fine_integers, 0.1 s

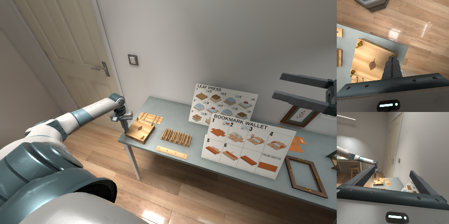R 658 -60 575, 11 99 -10, 99 -11 1, 128. L 478 614 76, 0 0 -100, -63 78 0, 2. Base. Camera 124 46 833, 60 39 -70, 54 -84 0
65825,-5951,57455,-13616,-12302,-12384,12800,47784,61436,7591,10509,-29584,2,225,0,0,0

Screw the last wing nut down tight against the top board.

65839,-5969,57447,-13601,-12296,-12395,12800,47855,61397,7645,1530,-31360,74,25,5,4,1
